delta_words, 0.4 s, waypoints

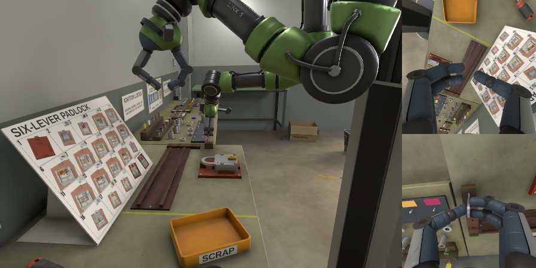R 26 312 974, -9 100 0, -9 0 -100, 1, tips 0 -10 130, 12 9 131, -12 7 131. L -84 67 552, 0 100 0, -97 0 -25, 15, tips 0 17 129, 12 -15 131, -12 -15 131. Base. Camera 372, -1 30 95, 100 2 0

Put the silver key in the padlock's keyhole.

R up 33 close 1t500506496i500496497m500498497 L right 0 open 1t500499500i500500500m500500500 B500500500
